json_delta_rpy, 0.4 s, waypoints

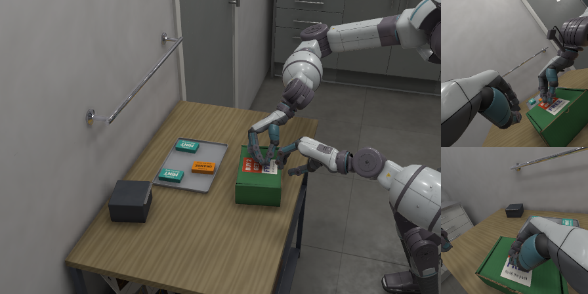R 708 105 109, 4 66 -75, 100 -6 0, 0, tips 21 49 153, 30 64 154, 6 63 153. L 650 243 186, 58 -28 -77, -68 35 -64, 16, tips 22 -39 153, 30 -76 154, 6 -76 154. Base. Camera 862 1434 1128, -1 -81 -59, -100 3 -2

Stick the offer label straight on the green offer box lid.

{"right": {"position": {"x": -9.5, "y": 1.0, "z": 1.9}, "rotation": {"roll": 0.0, "pitch": 0.1, "yaw": 0.0}, "thumb": {"thumb_x": 0.3, "thumb_y": 2.2, "thumb_z": -0.6}, "index": {"index_x": -0.4, "index_y": -2.9, "index_z": -0.8}, "middle": {"middle_x": 0.0, "middle_y": 0.2, "middle_z": 0.1}}, "left": {"position": {"x": 0.2, "y": -0.1, "z": -0.6}, "rotation": {"roll": 0.0, "pitch": 0.0, "yaw": 0.1}, "thumb": {"thumb_x": -0.1, "thumb_y": 0.2, "thumb_z": 0.0}, "index": {"index_x": 0.0, "index_y": 0.4, "index_z": 0.0}, "middle": {"middle_x": 0.0, "middle_y": -0.1, "middle_z": 0.0}}, "base": {"forward": 0.0, "left": 0.1, "turn_left": 0.0}}
